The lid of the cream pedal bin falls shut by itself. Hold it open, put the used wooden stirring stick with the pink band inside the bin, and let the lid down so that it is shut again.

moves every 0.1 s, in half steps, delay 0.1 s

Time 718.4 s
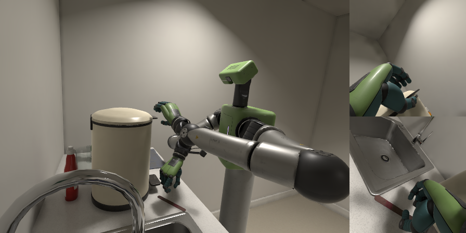C509 R504607423500600500441500419015t517526607i518568608m506543574r490540566l479539559e505584523 L486529439444538574514592464034t515478624i521429625m504429625r488428622l473426609e569533329

R502554501 L467504522
R502550501 L469504521
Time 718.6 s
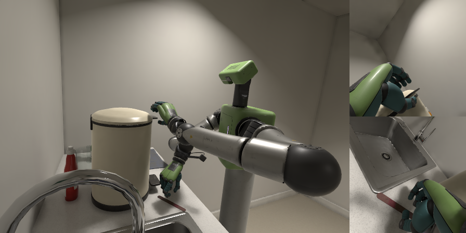C509 R505613423500600500441500419015t517526607i518568608m506543574r490540566l479539559e507586524 L482530441445538574514592463034t515478624i521429625m504429625r488428622l473426609e565531330

R499544502 L473502522
R500532500 L481500518
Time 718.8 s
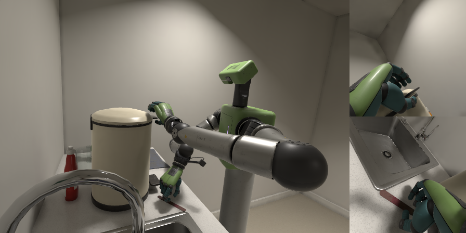C509 R505618423500600500441500419015t517526607i518568608m506543574r490540566l479539559e508589525 L479530444444538574514592463034t515478624i521429625m504429625r488428622l473426609e560530332

R500524500 L484500512
R500512500 L492500506
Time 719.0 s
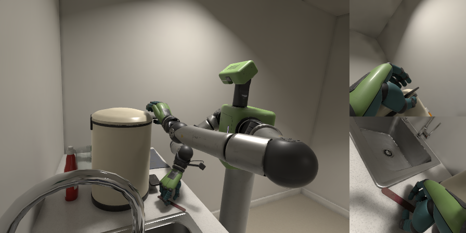C509 R505622423500600500441500419015t517526607i518568608m506543574r490540566l479539559e510591526 L477530446444538574514592463034t515478624i521429625m504429625r488428622l473426609e556529333

R500506500
hold
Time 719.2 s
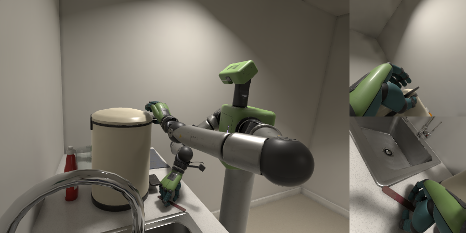C509 R505622423500600500441500419015t517526607i518568608m506543574r490540566l479539559e510591526 L477530446444538574514592463034t515478624i521429625m504429625r488428622l473426609e555529333

hold
R500504500
R500506500i499500500
R500506500t499500499
hold
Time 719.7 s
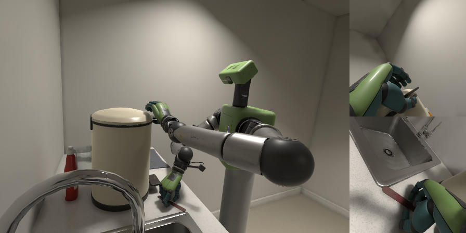C509 R505622423500600500441500419015t517526606i517567607m506543574r490540566l479539559e510591526 L477530446444538574514592463034t515478624i521429625m504429625r488428622l473426609e555529333

hold
R499502502 L498490499501500498500
R499500502i499501501 L498478499
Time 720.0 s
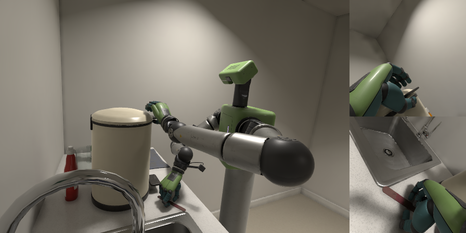C509 R505623423500600500441500419014t517526606i517567607m506543574r490540566l479539559e510592526 L477530446444538574515592463034t515478624i521429625m504429625r488428622l473426609e555529333

L498466499504500495500
R500500500t501502501i500498501 L496452499505498491500t500499500
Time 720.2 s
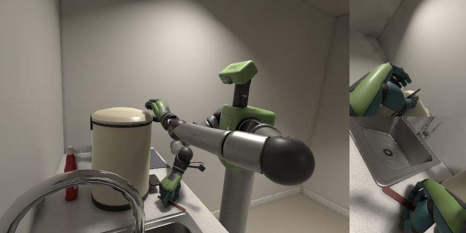C509 R505622423500600500441500419015t517526606i517567607m506543574r490540566l479539559e510592526 L476527446445538574516592464035t515479625i521429625m504429625r488428622l473426609e555528333

Rt501504501i500496501 L489432495506498485500e503472503
L482416491509498482500t500498500
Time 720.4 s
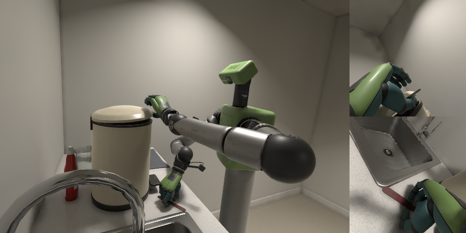C509 R505622423500600500441500419013t517528606i517566608m506543574r490540566l479539559e510591526 L475519446447539575522592467035t515479625i521429625m504429625r488428622l473426609e556525334

Rt500504500i500495500 L473410486510496480500
Ri501495500 L465408484510494478500t500497500
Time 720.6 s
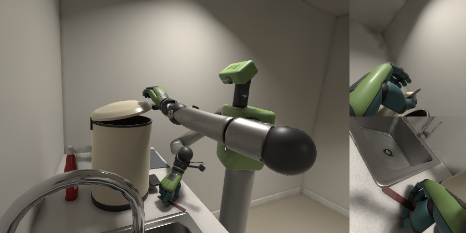C509 R505622423500600500441500419010t517529607i518564608m506543574r490540566l479539559e510591526 L474512445449540576527591470035t515479625i521429625m504429625r488428622l473426609e555523334

Ri501495500 L461412483510494478500
Rt500502500i500495500 L456416478510494480500
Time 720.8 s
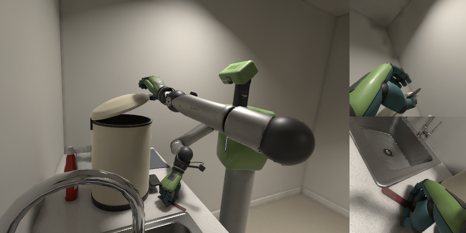C509 R505622423500600500441500419006t517531607i518561608m506543574r490540566l479539559e510591526 L470502443450541576535590474034t515478625i521429625m504429625r488428622l473426609e555519335

Rt500503500i500495500 L449418474510494480500
Rt501500499i500499499 L443422472512494480500t499498499
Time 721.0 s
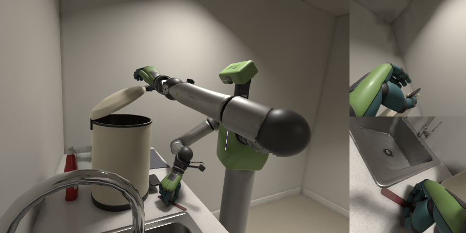C509 R505622423500600500441500419005t517532607i518560608m506543574r490540566l479539559e510591526 L465493441452542577542588478034t515478625i521429625m504429625r488428622l473426609e553515337

Rt501501498i501498498m500500498r500501498l500500498 L440430471512496480500
Rm500500497r500500497 L440440471511496482500
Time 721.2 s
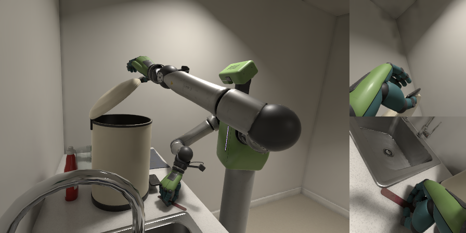C509 R505622423500600500441500419005t517532607i518559608m506543574r490540566l479539559e510591526 L459485438454543578550585483034t515478624i521429625m504429625r488428622l473426609e550513339

R500494500t500503499i500496499m500500497l501500497 L445452473508496486500
R500486500m500500497r500500497 L452460477508496488500t500498500
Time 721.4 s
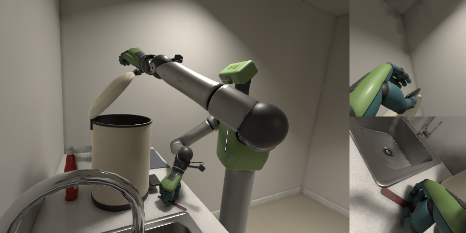C509 R505622423500600500441500419005t518532606i519559607m506543572r490540564l478539558e510591526 L453479435456543579555582486034t515478624i521429625m504429625r488428622l473426609e545513341

R500480500i500496499m500500497r500500497l501501498 L460470481507498489500
R500478500m500500497l500501498 L469480485504500493500
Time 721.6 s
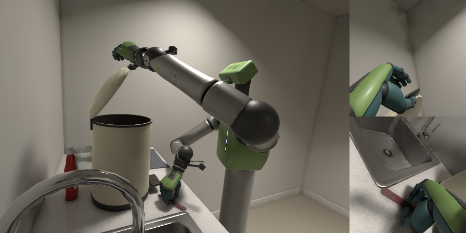C509 R505621423500600500441500419005t518532606i518559608m506543570r490540562l479539556e510591526 L448475433458543580559580489033t515477624i521429625m504429625r488428622l473426609e542512343

R500468500 L482490491
R500460500m500501498r500501498l500501498e486478492 L495496496501498498500
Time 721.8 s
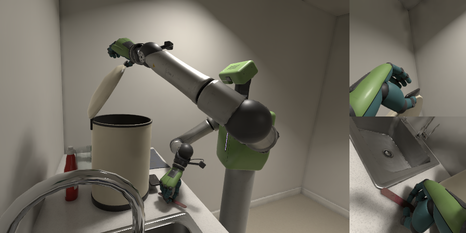C509 R505617423500600500441500419005t518532607i518559608m506543568r490540561l479540555e509590525 L445473431459543581561579489033t515477624i521429625m504429625r488428622l473426609e539512345

R501472498
L500500500
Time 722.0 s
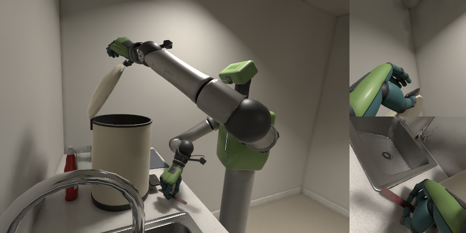C509 R505614423500600500441500419005t518532607i518559608m506544567r490541560l478541554e508588525 L445473431459543580562578490033t515477624i521429625m504429625r488428622l473426609e539512345

R500500500
Lt500499500
R499496502 Lt500501500
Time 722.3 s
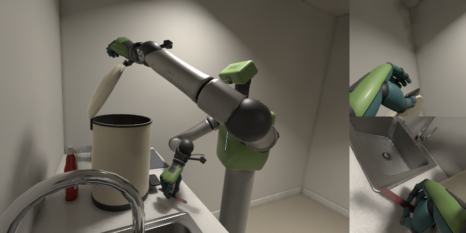C509 R505613423500600500441500419005t518532607i518559608m506544567r490541559l478541554e507587525 L445473431459543580562578490033t515476624i521429625m504429625r488428622l473426609e539512345

R499476502
R499448502500502500500
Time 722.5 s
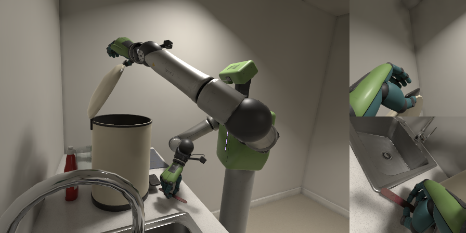C509 R505613423500600500441500419005t518532607i518559608m506544567r490541559l478541554e507587525 L445473431459543580562578490032t515476624i521429625m504429625r488428622l473426609e539512345

R501422504497504503500
R499404510494506507500
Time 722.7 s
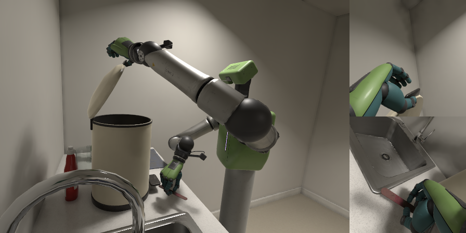C509 R505606423500600499440500420005t518532607i518559608m506544567r490541559l478541554e505584523 L445473431459543580562578490034t515477624i521429625m504429625r488428622l473426609e539512345

R500396516491508510500
R497392518491510512500e477454494
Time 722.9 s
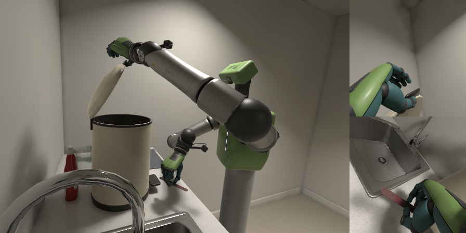C509 R504598424498600497439497421005t518532607i518559608m506544567r490541559l478541554e504582523 L445473431459543580562578490034t515478624i521429625m504429625r488428622l473426609e539512345

R496388522489510511500e466430501
R495392526489510511500e458400517
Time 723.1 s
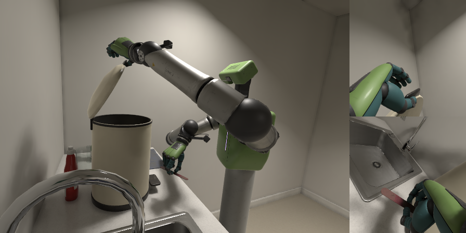C509 R504586426493600494436490424005t518532607i518559608m506544567r490541559l478541554e501577522 L445473431459543580562578490034t515478624i521429625m504429625r488428622l473426609e539512345

R490394528489510511500e458376532
R487394532489510511500e469376537
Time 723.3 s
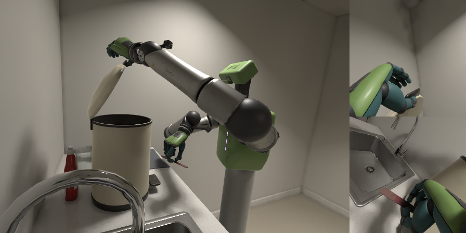C509 R503571429487598489433483428005t518532607i518559608m506544567r490541559l478541554e495559526 L445473431459543580562578490034t515478624i521429625m504429625r488428622l473426609e539512345

R483398533489510511500e481388540
R478398533489510511500e491404539
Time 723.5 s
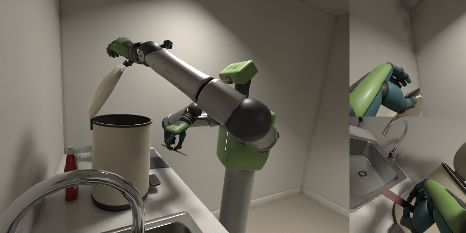C509 R502562432483598486432478430005t518532607i518559608m506544567r490541559l478541554e493553528 L445473431459543580562578490034t515478624i521429625m504429625r488428622l473426609e539512345

R472402536489510511500e500408546
R463404536489510511500e504424547
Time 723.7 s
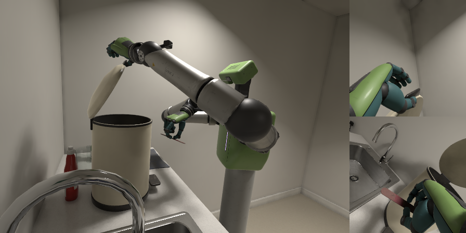C509 R499551435478596482430472434005t518532607i518559608m506544567r490541559l478541554e492542533 L445473431459543580562578490034t515478624i521429625m504429625r488428622l473426609e539512345

R453408535489510511500e507450541
R442414532489510511500
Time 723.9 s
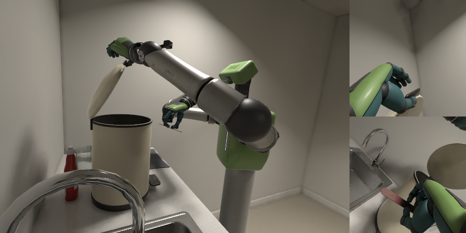C509 R495541439473594479429466438005t518532607i518559608m506544567r490541559l478541554e493534538 L445473431459543580562578490034t515478624i521429625m504429625r488428622l473426609e539512345

R425428525489512511500
R411446513489512511500
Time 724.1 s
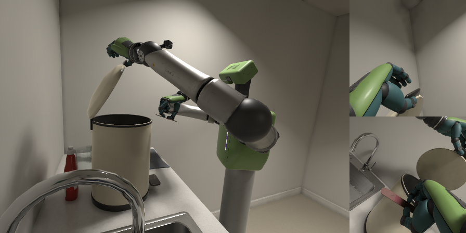C509 R489531442469592476428461442005t518532607i518559608m506544567r490541559l478541554e494530542 L445473431459543580562578490034t515478624i521429625m504429625r488428622l473426609e539512345

R398468501488510513500
R395490490488510513500
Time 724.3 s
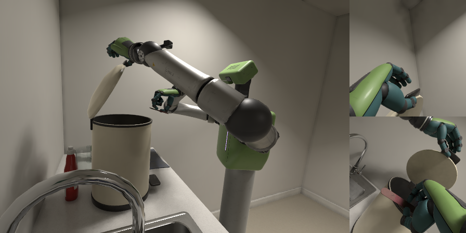C509 R479525444464590474427456447005t518532607i518559608m506544567r490541559l478541554e494529544 L445473431459543580562578490034t515478624i521429625m504429625r488428622l473426609e539512345

R399514476489510511500e496526491
R401530467489510511500e495530482
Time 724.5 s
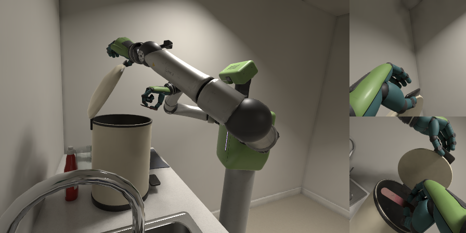C509 R467523443459587472428450452005t518532607i518559608m506544567r490541559l478541554e494532545 L445473431459543580562578490034t515478624i521429625m504429625r488428622l473426609e539512345

R411544463494506509500
R417554461
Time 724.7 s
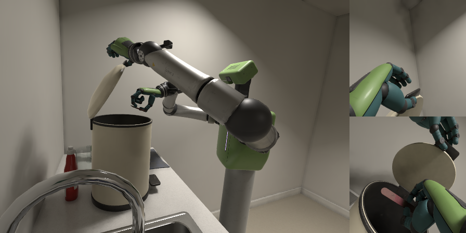C509 R457526440455584470428446457005t518532607i518559608m506544567r490541559l478541553e493535543 L445473431458543580562578490034t515478624i521429625m504429625r488428622l473426609e539512345

R433558463
R448554469
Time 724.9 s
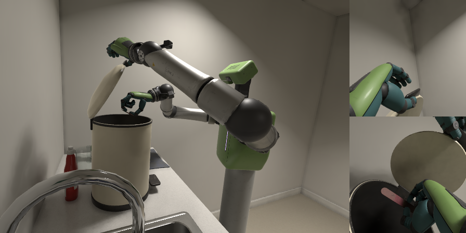C509 R447531436453583470429444458005t518532607i518559608m506544567r490541559l478541553e493538540 L445473431458543580562578490034t515478624i521429625m504429625r488428622l473426609e539512345

R465548476
R476542483
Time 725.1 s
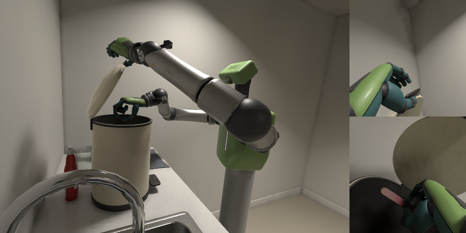C509 R441537432453583470429444458005t518532607i518559608m506544567r490541559l478541553e493542537 L445473431459543580562578490034t515478624i521429625m504429625r488428622l473426609e539512345

R488524491
hold
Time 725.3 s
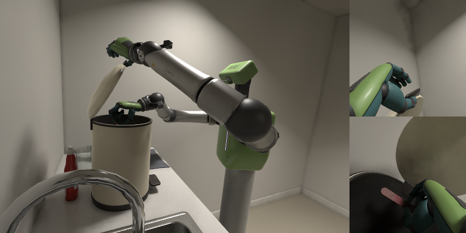C509 R439541431453583470429444458005t518532607i518559608m506544567r490541559l478541553e493544535 L445473431459543580562578490034t515478624i521429625m504429625r488428622l473426609e539512345

hold
hold
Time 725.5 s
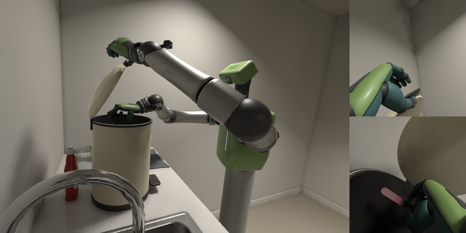C509 R438542430453583470429444458005t518532607i518559608m506544567r490541559l478541553e493545535 L445473431459543580562578490034t515478624i521429625m504429625r488428622l473426609e539512345

Rt499501500i500498499
Rt499500500i500499500 Lt499499500
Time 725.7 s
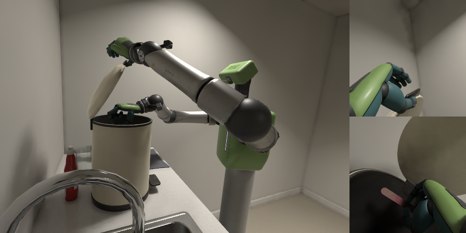C509 R438542430453583470429444458005t518532607i518559608m506544567r490541559l478541554e493545535 L445473431459543580562578490034t515478624i521429625m504429625r488428622l473426609e539512345

Rt500499500i500501500
Rt501498500i500502500
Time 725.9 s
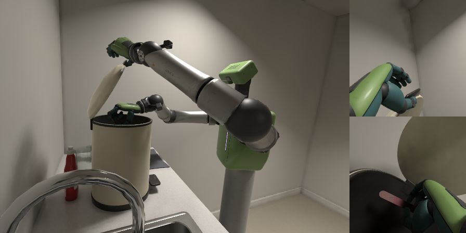C509 R438542430453583470429444458005t517532607i518559608m506544567r490541559l478541553e493545535 L445473431459543580562578490034t515478624i521429625m504429625r488428622l473426609e539512345

Rt501497501i500503500
Rt500494501i499507500m500500502r500500502l500499501
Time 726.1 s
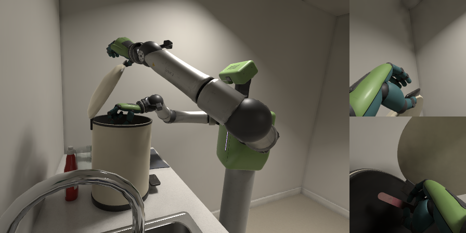C509 R438542430453583470429444458008t518530607i518561608m506544567r490541559l478541553e493545535 L445473431459543580562578490034t515478624i521429625m504429625r488428622l473426609e539512345

Rt500497500m500499505r500499503l500498503
Rm500500505r500498503
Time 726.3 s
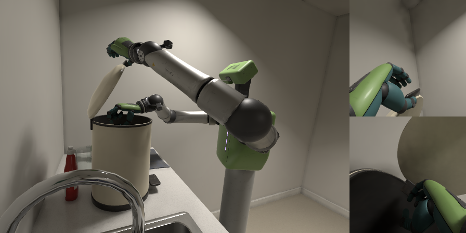C509 R438542430453583470429444458013t518527608i517565608m506544569r490541561l478540555e493545535 L445473431459543580562578490034t515478624i521429625m504429625r488428622l473426609e539512345

Rt500500499m500500505r500499503l501499503
Rm500500503l501499502
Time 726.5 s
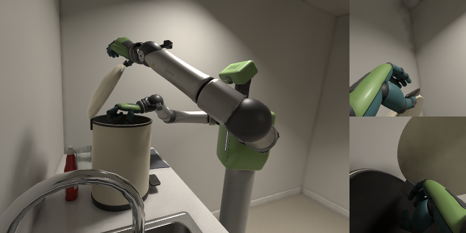C509 R438542430453583470429444458014t518527607i517567608m506544571r490539562l478539556e493545535 L445473431459543580562578490034t515478624i521429625m504429625r488428622l473426609e539512345

R507490504t499496500i499504500r500500502l501500502
R520474512t499496500m500500501r500500502l500500502e501480513
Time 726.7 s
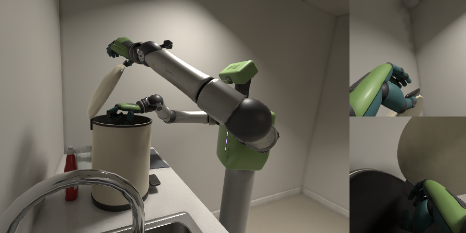C509 R438542430453583470429444458014t518527607i517567608m506544573r490540564l479539558e493545535 L445473431459543580562578490034t515478624i521429625m504429625r488428622l473426609e539512345

R533454522m500500501e501470521
R548438530i500501499r500501501e502464523
